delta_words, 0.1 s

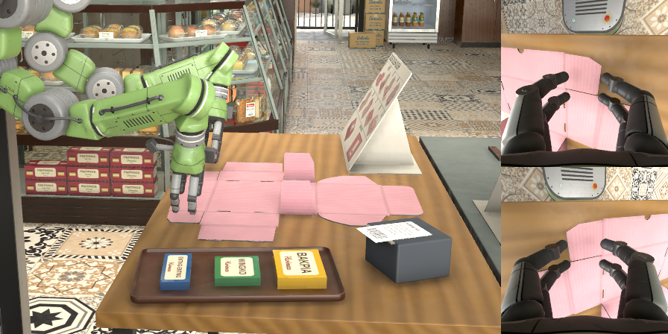R -133 520 1620, -8 94 33, 11 -32 94, 48, tips 18 -32 146, 18 32 146, -18 32 146, -18 -32 146. L -108 522 1987, -13 94 -33, 3 33 94, 48, tips 18 32 147, 18 -32 147, -18 -32 147, -18 31 146. Base. Camera 571, 0 27 96, 100 0 0

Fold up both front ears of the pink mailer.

R right 1 down 2 tipaway 0 open 1i500500500m500500500r500500500 L down 2 away 1 tipaway 0t500499501i500500500m500500500r500500500 B500500500
